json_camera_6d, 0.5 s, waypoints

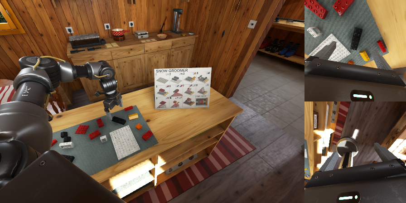R 462 140 307, 0 74 67, 88 31 -35, 110. L -232 62 797, 0 74 67, 37 -62 69, 110. Base. Head 28 42. Camera 691, 0 -74 -67
{"right": {"position": [0.462, 0.140, 0.307], "rotation": [0.469, -0.590, 0.657, 0.883, 0.313, -0.349], "gripper": 0.110}, "left": {"position": [-0.232, 0.062, 0.797], "rotation": [-0.929, -0.248, 0.275, 0.371, -0.620, 0.692], "gripper": 0.110}, "base": [0.000, 0.000, 0.000], "head": [0.488, 0.732]}

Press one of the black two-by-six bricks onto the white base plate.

{"right": {"position": [0.462, 0.140, 0.307], "rotation": [0.469, -0.590, 0.657, 0.883, 0.313, -0.349], "gripper": 0.110}, "left": {"position": [-0.232, 0.094, 0.826], "rotation": [-0.931, -0.240, 0.275, 0.365, -0.623, 0.692], "gripper": 0.053}, "base": [0.000, 0.000, 0.000], "head": [0.486, 0.732]}
